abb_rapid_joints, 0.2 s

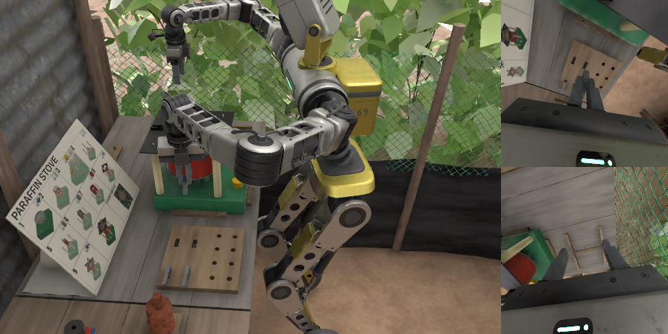R joints 112 69 -104 100 -81 95 42, 423 -363 236, 0 0 -100, -20 -98 0, 64. L joints 107 47 -103 110 -79 85 -28, 412 179 207, 0 -1 -100, -100 0 0, 9. Torso joints 395. Base. Camera 363 1114 947, -10 -79 -60, -99 13 0
T_ROB_R: MoveAbsJ [112.4,68.9,-104.4,100.4,-81.0,95.4,42.4], vmax, fine, tool0;
T_ROB_R: g_MoveTo 63.6;
T_ROB_L: MoveAbsJ [107.4,46.6,-103.1,110.4,-78.9,85.3,-28.2], vmax, fine, tool0;
T_ROB_L: g_MoveTo 9.2;
Set_torso [395.3];
Set_base [0.0,0.0,0.0];

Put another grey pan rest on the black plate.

T_ROB_L: MoveAbsJ [110.3,40.7,-100.5,105.7,-74.5,88.5,-18.0], vmax, fine, tool0;
T_ROB_L: g_MoveTo 6.2;
